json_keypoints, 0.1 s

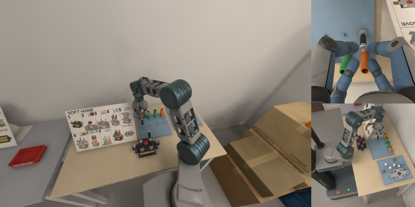R 564 164 152, 1 0 -100, 72 69 0, 28, tips 0 -24 157, 23 0 157, 0 24 158, -24 0 157. Base. Camera 23 149 748, 74 -13 -67, -17 -99 0
{"arm": {"points": [563.4, 163.9, 272.1, 546.4, 147.4, 152.0, 581.5, 180.8, 152.2], "thumb": [0.0, -23.8, 157.1], "index": [23.4, 0.0, 157.4], "middle": [0.0, 23.7, 157.5], "ring": [-23.5, 0.0, 157.5]}, "base": [0.0, 0.0, 0.000]}

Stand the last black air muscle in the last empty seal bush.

{"arm": {"points": [563.4, 164.0, 261.0, 546.4, 147.4, 140.9, 581.7, 181.0, 141.2], "thumb": [0.0, -24.2, 157.2], "index": [24.4, 0.0, 157.5], "ring": [-24.5, 0.0, 157.6]}}
